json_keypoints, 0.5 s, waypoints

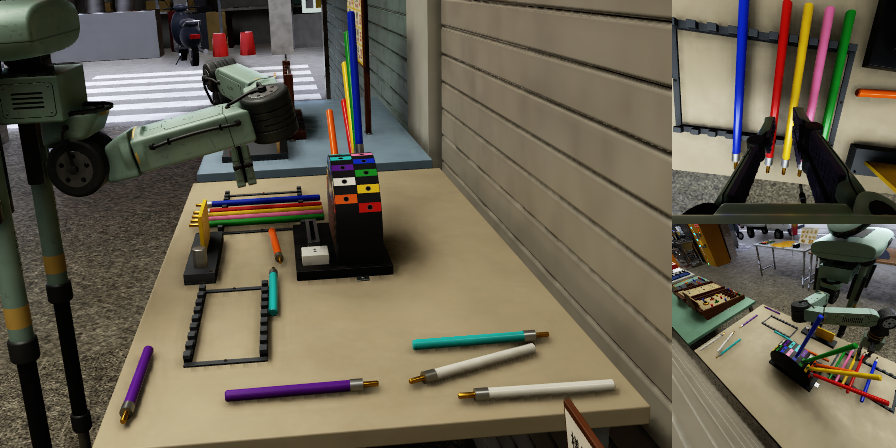R 511 341 904, 14 2 -99, 12 -99 0, 22. Base. Camera 587 -1487 1351, 7 95 -30, 100 -9 -4
{"arm": {"points": [493.7, 339.5, 1023.0, 508.1, 362.1, 904.2, 513.0, 320.8, 904.2]}, "base": [0.0, 0.0, 0.000]}

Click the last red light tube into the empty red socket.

{"arm": {"points": [489.0, 359.6, 973.8, 489.1, 380.4, 853.8, 488.9, 338.8, 853.8]}}
